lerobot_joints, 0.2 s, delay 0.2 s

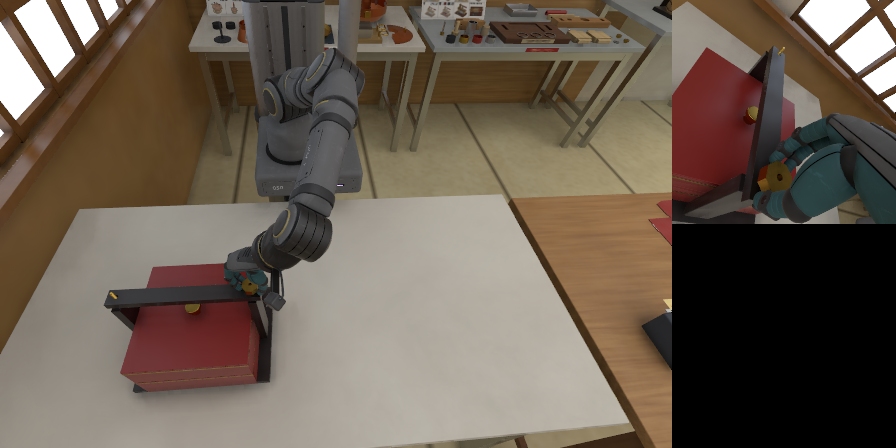R joints -31 53 -51 68 3 84 106, 529 -80 216, 0 0 -100, -45 -90 0, 27, tips 14 18 105, 21 58 106, 5 58 106. Torso joints 593. Base. Camera 840 23 754, -63 9 -77, 10 99 4
{"j1.pos": -30.6, "j2.pos": 52.8, "j3.pos": -50.6, "j4.pos": 68.3, "j5.pos": 2.8, "j6.pos": 83.9, "j7.pos": 106.1, "grip.pos": 34, "thumb_x.pos": 14.0, "thumb_y.pos": 18.1, "thumb_z.pos": 105.0, "index_x.pos": 20.7, "index_y.pos": 57.7, "index_z.pos": 105.7, "middle_x.pos": 5.4, "middle_y.pos": 58.3, "middle_z.pos": 105.6, "t1.pos": 593.1, "forward.pos": 0.0, "left.pos": 0.0, "turn_left.pos": 0.0}

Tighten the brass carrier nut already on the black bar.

{"j1.pos": -40.5, "j2.pos": 28.3, "j3.pos": -48.7, "j4.pos": 103.0, "j5.pos": -16.0, "j6.pos": 37.0, "j7.pos": 67.9, "grip.pos": 46, "thumb_x.pos": 13.0, "thumb_y.pos": 14.1, "thumb_z.pos": 105.0, "index_x.pos": 19.7, "index_y.pos": 63.7, "index_z.pos": 105.7, "middle_x.pos": 5.4, "middle_y.pos": 64.4, "middle_z.pos": 104.6, "t1.pos": 593.1, "forward.pos": -0.1, "left.pos": 0.1, "turn_left.pos": 0.0}
